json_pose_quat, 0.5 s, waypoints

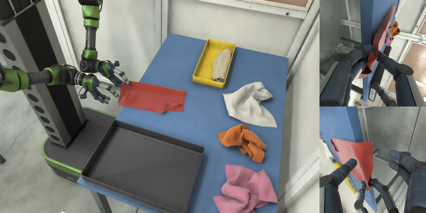R 313 -47 15, 70 17 -69, -70 0 -71, 61, tips 0 -40 146, 12 38 147, -12 39 147. L 344 57 20, 92 -18 -35, 35 0 94, 0, tips 0 10 147, 12 -7 148, -12 -6 147. Base. Camera 829 -725 892, -24 61 -75, 93 37 0
{"right": {"position": [0.313, -0.047, 0.015], "rotation": [0.328, -0.672, 0.628, -0.214], "gripper": 0.061, "thumb": [0.000, -0.040, 0.146], "index": [0.012, 0.038, 0.147], "middle": [-0.012, 0.039, 0.147]}, "left": {"position": [0.344, 0.057, 0.020], "rotation": [0.452, 0.615, 0.543, 0.351], "gripper": 0.000, "thumb": [0.000, 0.010, 0.147], "index": [0.012, -0.007, 0.148], "middle": [-0.012, -0.006, 0.147]}, "base": [0.000, 0.000, 0.000]}

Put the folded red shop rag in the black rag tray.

{"right": {"position": [0.341, -0.045, -0.011], "rotation": [0.444, -0.618, 0.551, -0.342], "index": [0.012, 0.038, 0.146]}, "left": {"position": [0.339, 0.057, 0.022], "rotation": [0.456, 0.612, 0.541, 0.353], "thumb": [0.000, -0.017, 0.132], "index": [0.012, 0.015, 0.137], "middle": [-0.012, 0.013, 0.137]}}
